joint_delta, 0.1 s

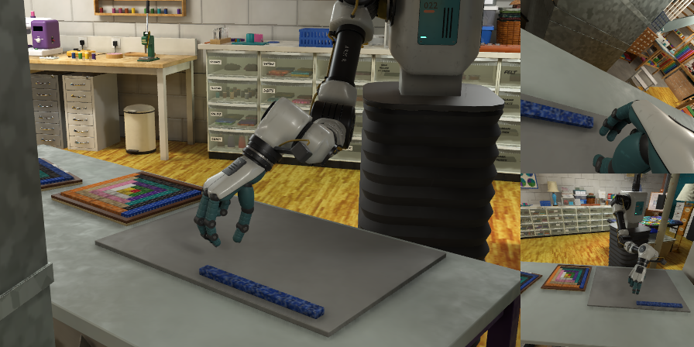R joints 33 8 68 -27 -77 53, 580 -391 901, 1 -7 -100, 56 -83 6, 27, tips 15 26 125, 24 67 125, 6 67 126, -10 40 66, -22 39 60. Torso joints 399. Base. Camera 1633 -178 1316, -95 -14 -27, -15 99 0

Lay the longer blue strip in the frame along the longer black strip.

R553481423533571428500t500500500i501500501m500500500r500500500l500500500 B500500500
